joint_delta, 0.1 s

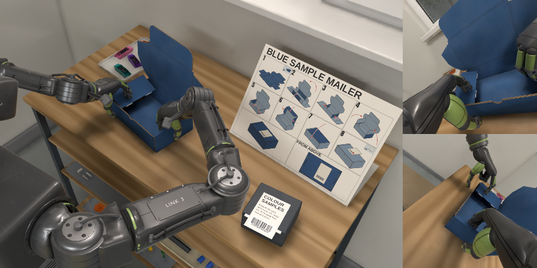R joints 81 32 -84 80 105 -58 -38, 535 -56 49, 0 2 -100, 19 98 2, 28, tips 15 25 124, 24 68 126, 6 68 125, -10 41 65, -21 39 59. L joints 85 45 -94 118 32 -72 91, 531 134 75, 25 -9 -96, -97 -9 -24, 67, tips 15 -5 124, 24 -88 126, 6 -87 125, -10 -40 66, -21 -39 60. Torso joints 329. Base. Camera -162 -612 999, 57 37 -73, 54 -84 0

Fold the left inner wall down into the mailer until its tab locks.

R499499500498501500498499t501500499i500500500m500500500r500500500l500500499 L497499498493508507497501t500500500i500500500m499498502r500500499l500500500 B500500500
